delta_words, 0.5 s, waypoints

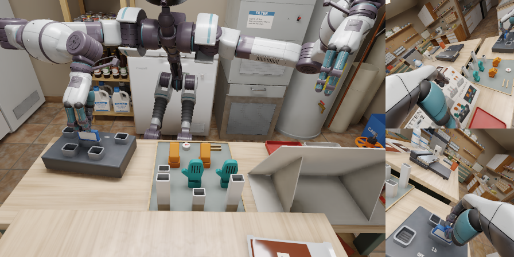R -330 456 615, -1 100 -7, -12 -7 -99, 2, tips 21 46 152, 33 68 154, 8 68 154. L 404 254 622, 0 100 -1, 52 0 85, 119, tips 22 14 152, 30 -130 154, 6 -130 154. Base. Camera 608, 3 59 81, 100 -5 0

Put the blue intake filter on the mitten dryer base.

R down 29 close 2t504531487i497484493m499485492 L right 0 B500500500
